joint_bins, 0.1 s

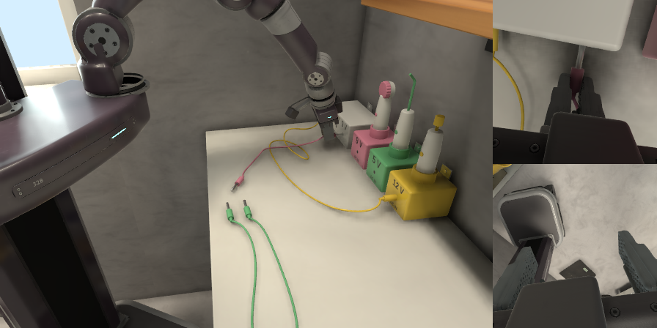R joints 40 -3 16 127 0 41 -40, 262 -357 262, 0 0 -100, 0 -100 0, 94. L joints 36 40 54 47 -36 24 23, 453 539 41, 11 38 -92, 48 -83 -28, 13. Torso joints 738. Base. Camera 584 -338 477, -35 78 -52, 92 38 -4

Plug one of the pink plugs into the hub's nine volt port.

128 128 128 128 128 128 128 255 128 133 123 125 131 130 124 1 128 128 128 128
